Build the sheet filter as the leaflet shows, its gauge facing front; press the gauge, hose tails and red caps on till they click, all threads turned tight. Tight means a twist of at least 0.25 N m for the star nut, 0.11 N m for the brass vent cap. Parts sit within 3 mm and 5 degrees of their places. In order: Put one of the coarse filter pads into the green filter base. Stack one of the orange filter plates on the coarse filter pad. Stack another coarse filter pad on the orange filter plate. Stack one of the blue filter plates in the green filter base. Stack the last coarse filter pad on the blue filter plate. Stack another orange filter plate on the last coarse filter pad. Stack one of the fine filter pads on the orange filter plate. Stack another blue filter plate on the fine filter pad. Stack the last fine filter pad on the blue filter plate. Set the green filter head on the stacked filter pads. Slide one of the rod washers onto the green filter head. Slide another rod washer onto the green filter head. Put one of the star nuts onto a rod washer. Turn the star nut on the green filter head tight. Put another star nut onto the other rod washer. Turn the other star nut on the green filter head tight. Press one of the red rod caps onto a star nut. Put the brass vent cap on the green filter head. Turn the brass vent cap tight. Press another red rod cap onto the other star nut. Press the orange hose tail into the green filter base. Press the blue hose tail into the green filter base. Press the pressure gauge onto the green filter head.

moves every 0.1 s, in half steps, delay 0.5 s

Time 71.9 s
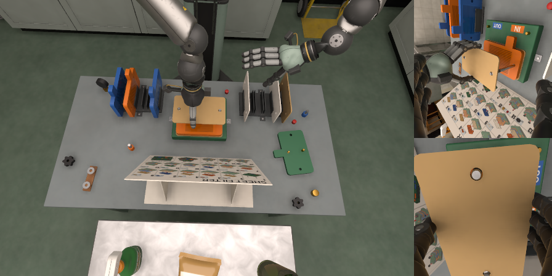C568 R492686354500600502502498600108t500435646i523560647m500560647r477560647e443573396 L545652369422563501563578498126t500576645i523426647m500426646r477426647e636585436

R496586504e514580497
R498560502e510560501
R498552504
R498548504
R498534502
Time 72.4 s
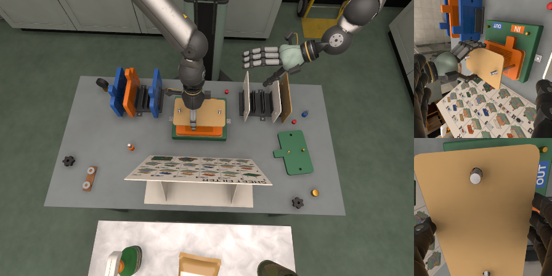C568 R492693355500600502502498600108t500434646i523560647m500560647r477560647e443577396 L545652369422563501563578498126t500576645i523426647m500426646r477426647e636585436

R498518502
R498508502
L496498502
hold
hold
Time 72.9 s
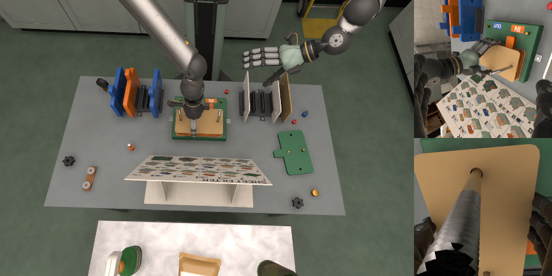C568 R492710355500600502502498600108t500435646i523560647m500560647r477560647e446593395 L545652369422563501563578498126t500576645i523426647m500426646r477426647e636585436

Rt500516502i500492501m500491501r500492501
Rt500505501i500497500m500497500r500497500
Rt500499500i500501500m500501500r500501500
hold
R498498502i500501500m500501500r500501500
Rt500500501i500501500
Rt500498500i500503500m500503500r500503500
Rt500494500i500507500m500507500r500507500
Rt500491499i500509500m500509500r500509500
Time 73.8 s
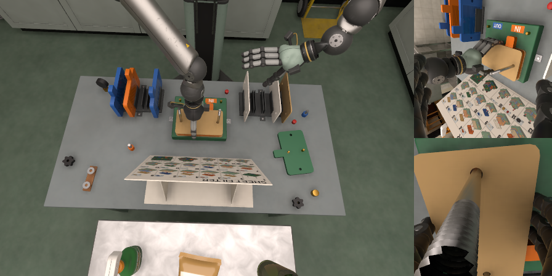C568 R492712355501600501502499600112t500432645i523562646m500562646r477562646e447595396 L545652369422563501563578498126t500576645i523426647m500426646r477426647e636585436

Rt500494499i500507500m500508500r500507500
Rt500498500r500504500
Rt500501500i500499500m500499500r500500501
R498482504t500504500i500495500m500494500r500494500
R498458504t500508500i500491500m500490500r500491500
R498434502t500510500i500490500m500489500r500489500
R498414502t500511500i500489500m500489500r500489500
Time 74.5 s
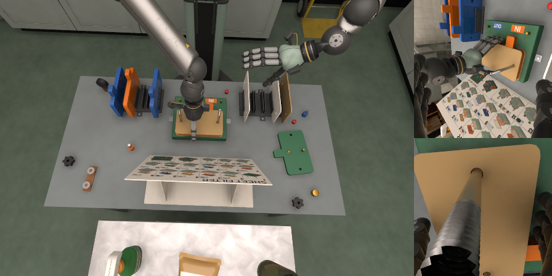C568 R492712354501600501502499600126t500425645i523572646m500573646r477572646e447595396 L545652369422563501563578498126t500576645i523426647m500426646r477426647e636585436

R498402502t500509500i500489500m500489500r500489500
R496396502t500507500i500489500m500489500r500489500
R492408506500506500500t500507500i500489500m500489500r500489500
R483430511500518500500t500507500i500488500m500489500r500488500
R473456515502528500500t500508500i500488500m500488500r500488500
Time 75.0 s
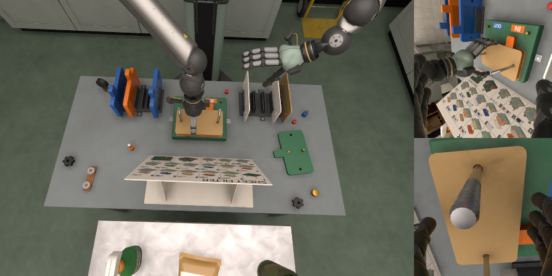C568 R492702354501600501502499600111t500433645i523562647m500562647r477562647e444589395 L545652369422563501563578498126t500576645i523426647m500426646r477426647e636585436

R465476520502532500500t500509499i500488500m500488500r500488500e466486506
R461492522500538500500t500510500i500488500m500488500r500489500
R455500524500546500500t500510500i500488500m500488500r500488500
R451502529500550500500t500510500i500488500m500488500r500488500
R449504529500550500500t500510500i500488500m500488500r500488500
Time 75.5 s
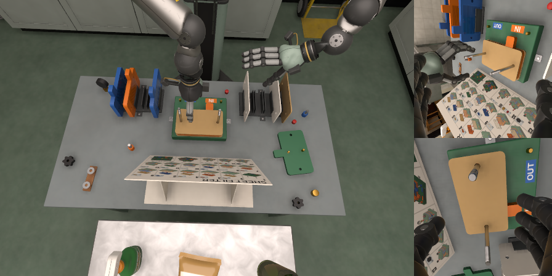C568 R490678355501600500511500599084t500444645i523546647m500546646r477546647e437574396 L545652369422563501563578498126t500576645i523426647m500426646r477426647e636585436

R451504529502552500500t500510500i500495500m500495500r500495500
R451502529502550500500t500511500i500495500m500495500r500495500
R449502529500552500500t500512500
R449504527500552500500t500512500e457508516
R449504527500552500500t500503500i500498500m500498500r500497500
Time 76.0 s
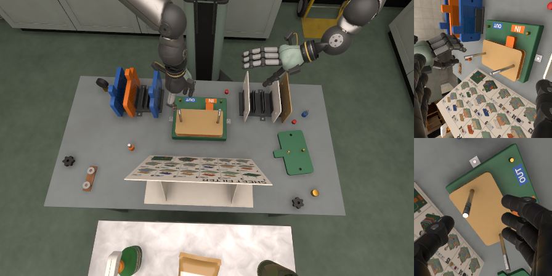C568 R479677361501600500550500587054t500456645i523529647m500528647r477529647e423573398 L545652369422563501563578498126t500576645i523426647m500426646r477426647e636585436

R451502529500550500500t500508498i500495499m500495499r500495499
R455502526502546500500t500503500i500500501m500501500r500500499
R459502522502542500500t500504499i500499500m500499500r500500499
R463502522500538500500t500509498i500498499m500498499r500498499
R465504522500536500500t500502500i500501500m500501500r500502501
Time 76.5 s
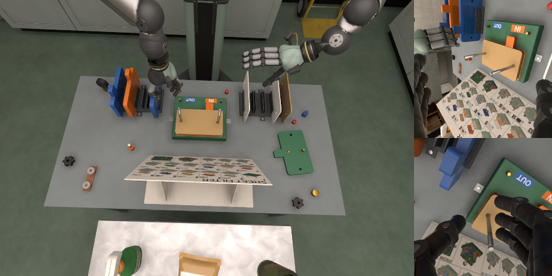C568 R465678368500600500585500552033t500471645i523522647m500522647r477522647e408576402 L545652369422563501563578498126t500576645i523426647m500426646r477426647e636585436

R469510518500532500500i500502500
R477518513500524500500
R484516509500514500500r500501500
hold
hold
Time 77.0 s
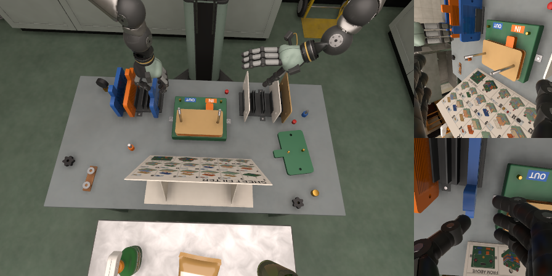C568 R454679374500600500599500514024t500478644i523519646m500520646r477520646e396579408 L545652369422563501563578498126t500576645i523426647m500426646r477426647e636585436

hold
hold
R500512502e512504493
R500526502e514506491
R498532502e510516493
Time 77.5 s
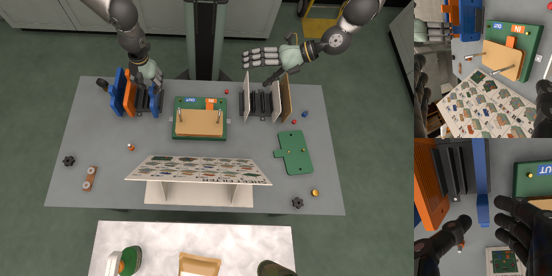C568 R450682376500600501600500498026t500477645i523522647m500521646r477522647e392582411 L545652369422563501563578498126t500576645i523426647m500426646r477426647e636585436

R498528502500500500500
R498516502
hold
hold
Rt500501500i500498500m500499500r500499500
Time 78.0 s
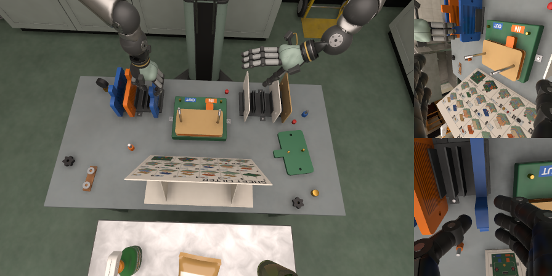C568 R450686376500600501600500499027t500477645i523522647m500521646r477522646e393582410 L545652369422563501563578498126t500576645i523426647m500426646r477426647e636585436

Rt500504500i500495500m500496500r500495500
hold
Rt500504500i500495500m500496500r500495500
Rt500504500i500495500m500496500r500495500
Rt500504500i500495500m500496500r500495500
Rt500504500i500495500m500496500r500495500
Rt500504500i500495500m500496500r500495500
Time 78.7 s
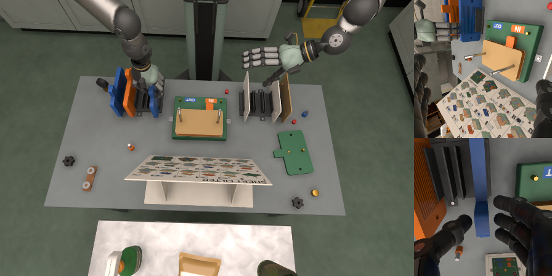C568 R450689376500600501600500499025t500478645i523520647m500520646r477521646e393585410 L545652369422563501563578498126t500576645i523426647m500426646r477426647e636585436

Rt500499500i500495500m500501500r500495500
Ri500495500m500501500r500495500
Ri500495500r500495500
Ri500494500r500495500
Rt500510497i500495498m500495499r500496498
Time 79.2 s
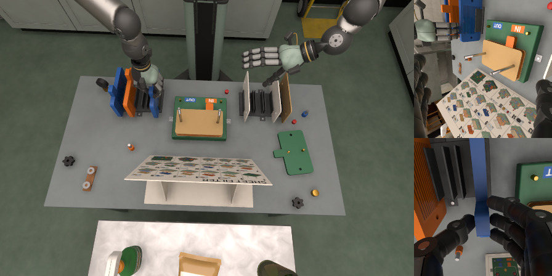C568 R450689376500600501600500499014t500483645i523513647m500515646r477513647e393585410 L545652369422563501563578498126t500576645i523426647m500426646r477426647e636585436

Rt500517493i500493496m500491497r500494496
R498496502 L496498504
R498478502t500517492i500495496m500489495r500495497 L479502511500500502500
R500458502t500518491i500495497m500484494r500496498 L455506520
R500440502t500520489i500494497m500481492r500495498e502462502 L434510531500500504500
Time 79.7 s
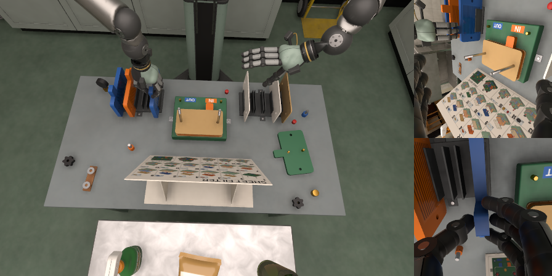C568 R450689376500600501600500499016t500482645i523507647m500516647r477507647e393585410 L545652369422563501563578498126t500576645i523426647m500426646r477426647e636585436

R500430502t500522487m500479491r500494497e502442504 L420512538500500504500
R502422502500500494500t500524485i500495498m500476489r500493496e495444512 L414514541500500504500
R508424504501500486500t500525484i500495498m500474488 L410516541498500506500
R516438503503498476500t500525484i500494498m500471487r500497499 L406516541498500506500
R522458503504498468500t500522487i500497500m500469486r500497500 L408514541500500506500e468522458
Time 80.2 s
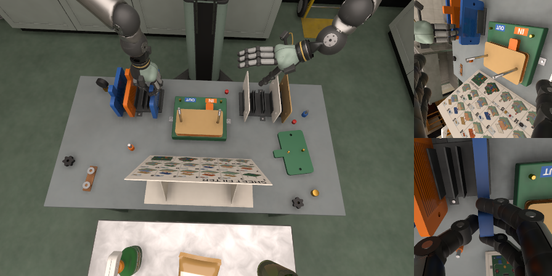C568 R450685376500600501600500499010t500489643i523501643m500517647r477500643e393583410 L540653371422562501562578498126t500576645i523426647m500426646r477426647e636586435

R524470503504498464500t500520488m500466484r500498500 L410514541500500506500e464520456
R524476503504500464500 L418514538500498506500e464522460
R526476501504500462500t500520488m500465483r500498499 L432512532
R528476503504498462500 L449508525498500504500
R528476503502498462500 L473504515
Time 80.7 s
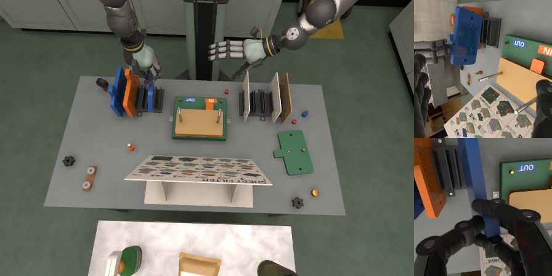C568 R453667376510599501599490499008t500494640i523497642m500520648r477493639e387572415 L516658381419558501558581498126t500576645i523426647m500426646r477426647e631591428

R526476503502500464500i500499500m500464482
R526476503504500464500 L502498502500500500500
R528476503504498462500 L502498502
R526480503502498464500
R522482503502500468500t500519489m500463480
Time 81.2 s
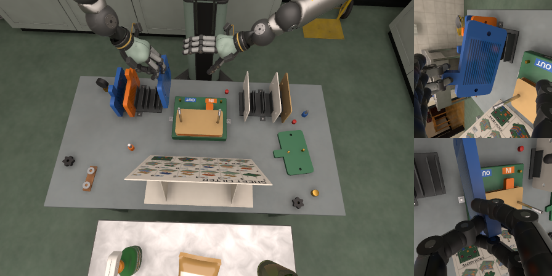C568 R461660376543590506590457499008t500495640i523496642m500521648r477490639e377577424 L496661389416555501555584498126t500576645i523426647m500426646r477426647e622597418

R514488503501500480500
Ri500500501m500462480
hold
hold
hold
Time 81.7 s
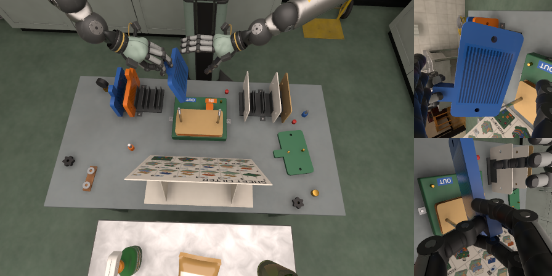C568 R469654376571570509571429498008t500495640i523496643m500521648r477490638e372585430 L495661390416554501554584498126t500576645i523426647m500426646r477426647e622597418

Rt500518490m500461479
R502498504 L502500502
hold
hold
L502498502
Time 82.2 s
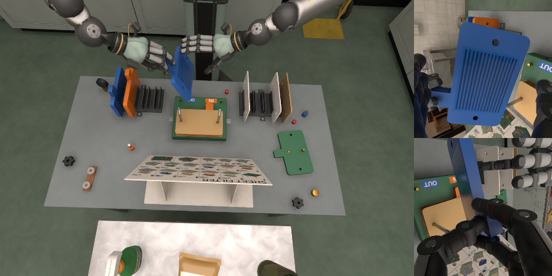C568 R471653377576564509564424497008t500495640i523497644m500521648r477490638e371587432 L495661390416554501554584498126t500576645i523426647m500426646r477426647e622597418

hold
Rt500517491i500501500m500461477 L500500502498500500500
L490512497490500507500
L480526493481502515500
L472532491479504517500
Ri500502501m500460477 L466534494481504515500
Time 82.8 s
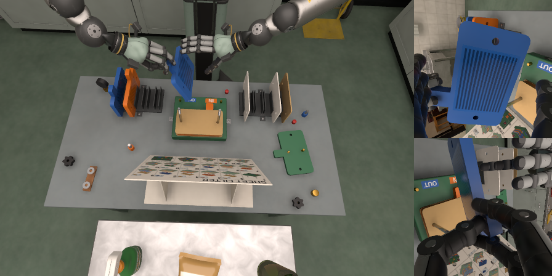C568 R471653377576564509564424497008t500495640i523496644m500521648r477490638e371587432 L495662389416555501554584498126t500576645i523426647m500426646r477426647e622597418

R500496502502500498500 L466526496486500509500
L470516500494500504500
L482506501
L494500502
Rt500517491i500503501m500461477
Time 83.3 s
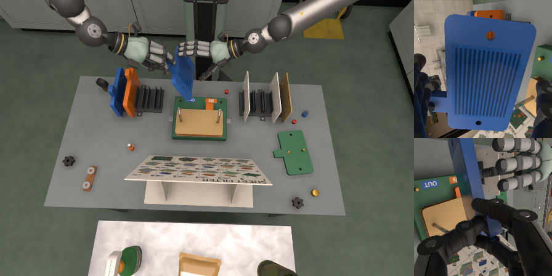C568 R471653377576564509564424497008t500495641i523497643m500521648r477490638e371587432 L490667387411546496546588486126t500576645i523426647m500426646r477426647e620604417

hold
hold
hold
Rt500517492i500503502m500461478 Lt500496500i500503500m500504501r500503500
Lt500493500i500507500m500508501r500507500
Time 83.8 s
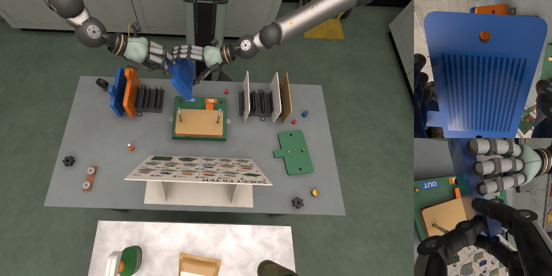C568 R471653377577564509564423497008t500495641i523497644m500521648r477490638e371587432 L484671386410544495544588482126t500576645i523426647m500426646r477426647e615609415

Lt500490500i500510500m500511501r500510500
Lt500490499i500510499m500511499r500510499
Lt500491499i500509499m500509499r500509499
Lt500493499i500504499m500503499r500503499
Lt500503500i500501500
Lt500493503i500505502m500505502r500505502
Lt500481504i500512502m500512502r500511502
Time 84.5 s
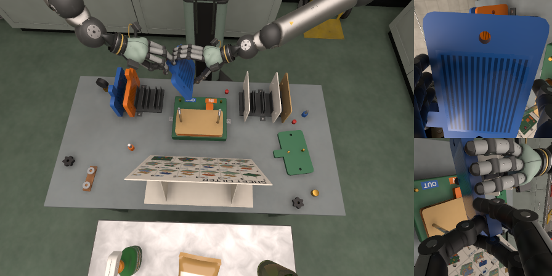C568 R471653377577564509564423497008t500495641i523498644m500521648r477490638e371587432 L484671386410544495544588482118t500569646i523433647m500433647r477433647e615609415

Rm500462478 Lt500471503i500516502m500516502r500516502
hold
Lt500470501i500518501m500518501r500518501
hold
Lt500472501r500517501
